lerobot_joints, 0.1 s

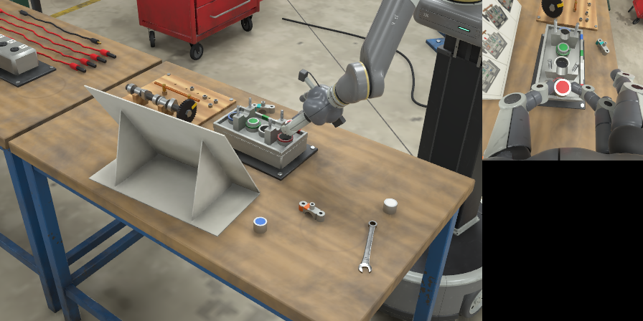R joints -21 55 -10 98 140 -55 59, 639 -63 924, 13 -70 -71, -96 -25 7, 27, tips 0 -26 175, 30 95 176, 0 24 177, -30 94 176. Torso joints 869. Base. Camera 1604 943 1803, -50 -64 -58, -78 62 -1
{"j1.pos": -21.0, "j2.pos": 54.9, "j3.pos": -9.6, "j4.pos": 97.6, "j5.pos": 139.8, "j6.pos": -55.3, "j7.pos": 58.6, "grip.pos": 18, "thumb_x.pos": 0.0, "thumb_y.pos": -26.4, "thumb_z.pos": 175.3, "index_x.pos": 30.3, "index_y.pos": 95.3, "index_z.pos": 176.0, "middle_x.pos": 0.0, "middle_y.pos": 23.6, "middle_z.pos": 177.4, "ring_x.pos": -30.3, "ring_y.pos": 94.1, "ring_z.pos": 176.3, "t1.pos": 869.0, "forward.pos": 0.0, "left.pos": 0.0, "turn_left.pos": 0.0}

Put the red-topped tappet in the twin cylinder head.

{"j1.pos": -20.0, "j2.pos": 56.7, "j3.pos": -10.0, "j4.pos": 95.7, "j5.pos": 140.3, "j6.pos": -55.3, "j7.pos": 58.9, "grip.pos": 8, "thumb_x.pos": 0.0, "thumb_y.pos": -11.6, "thumb_z.pos": 170.3, "index_x.pos": 30.3, "index_y.pos": 95.2, "index_z.pos": 176.0, "middle_x.pos": 0.0, "middle_y.pos": 1.9, "middle_z.pos": 169.3, "ring_x.pos": -30.3, "ring_y.pos": 94.0, "ring_z.pos": 176.4, "t1.pos": 869.1, "forward.pos": 0.0, "left.pos": 0.0, "turn_left.pos": 0.0}
